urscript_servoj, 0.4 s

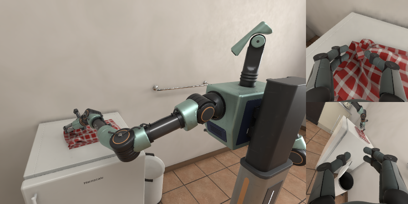R joints -40 11 144 85 -65 -27, 277 -33 923, 32 94 -12, 70 -15 70, 30, tips 0 -24 145, 12 23 147, -12 23 146. L joints 5 67 80 38 -41 122, 581 719 910, 70 44 -56, 50 -86 -6, 37, tips 0 27 144, 12 -28 146, -12 -27 146. Torso joints 619. Camera -395 687 1419, 83 -43 -35, -44 -90 4
servoj([-0.7001, 0.1952, 2.5096, 1.4803, -1.1275, -0.4762]) # right
rq_move(194) # right
set_thumb([0.000, -0.024, 0.145]) # right
set_index([0.012, 0.023, 0.147]) # right
set_middle([-0.012, 0.023, 0.146]) # right
servoj([0.0901, 1.1779, 1.3892, 0.6590, -0.7234, 2.1233]) # left
rq_move(179) # left
set_thumb([0.000, 0.027, 0.144]) # left
set_index([0.012, -0.028, 0.146]) # left
set_middle([-0.012, -0.027, 0.146]) # left
set_torso([0.619])

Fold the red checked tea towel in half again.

rq_move(193) # right
set_thumb([0.000, -0.024, 0.146]) # right
set_index([0.012, 0.024, 0.146]) # right
servoj([0.1112, 1.1200, 1.3630, 0.6160, -0.7154, 2.0954]) # left
rq_move(166) # left
set_thumb([0.000, 0.031, 0.146]) # left
set_index([0.012, -0.030, 0.147]) # left
set_middle([-0.012, -0.030, 0.147]) # left
